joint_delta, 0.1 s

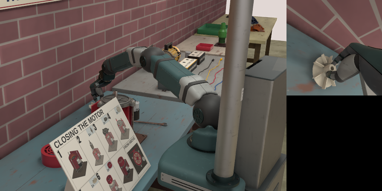R joints 24 68 46 28 -14, 779 -309 47, -3 -14 -99, 98 -22 0, 9, tips 15 29 124, 15 63 125, 7 44 65. Torso joints 569. Base. Camera -362 1032 720, 52 -79 -34, -83 -56 2

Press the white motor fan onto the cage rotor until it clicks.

R498434556510497491t500510498i501491497m500500499 B500500500
